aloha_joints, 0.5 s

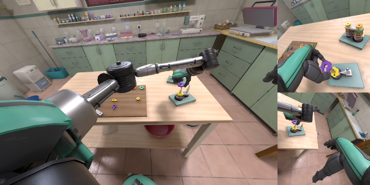R joints 106 47 -62 126 -103 106 -108, 417 -108 1143, 0 0 -100, 100 0 0, 96, tips 15 -12 123, 21 106 124, 4 106 125, -13 107 122, -28 104 102. L joints 90 16 -81 70 44 -106 123, 641 116 949, 20 -6 -98, -29 -96 0, 23, tips 15 -19 124, 15 -69 126, 7 -44 66, -10 -42 58, -22 -41 53. Torso joints 233. Base. Head 34 34. Camera 133 49 1293, 60 46 -65, 56 -83 -8
[1.579, 0.288, -1.411, 1.224, 0.760, -1.848, 2.146, 0.23, 0.015, -0.019, 0.124, 0.015, -0.069, 0.126, 0.007, -0.044, 0.066, -0.010, -0.042, 0.058, -0.022, -0.041, 0.053, 1.851, 0.812, -1.078, 2.191, -1.789, 1.854, -1.878, 1.00, 0.015, -0.012, 0.123, 0.021, 0.106, 0.124, 0.004, 0.106, 0.125, -0.013, 0.107, 0.122, -0.028, 0.104, 0.102, 0.233, 0.000, 0.000, 0.000, 0.597, 0.601]

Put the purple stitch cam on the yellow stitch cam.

[1.573, 0.204, -1.411, 1.099, 0.749, -1.857, 2.183, 0.08, 0.015, -0.024, 0.123, 0.015, -0.063, 0.125, 0.007, -0.044, 0.066, -0.010, -0.041, 0.059, -0.021, -0.041, 0.054, 1.850, 0.814, -1.077, 2.191, -1.789, 1.853, -1.879, 1.00, 0.015, -0.012, 0.123, 0.021, 0.106, 0.124, 0.004, 0.106, 0.125, -0.013, 0.107, 0.122, -0.028, 0.104, 0.102, 0.233, 0.000, 0.000, 0.000, 0.598, 0.601]
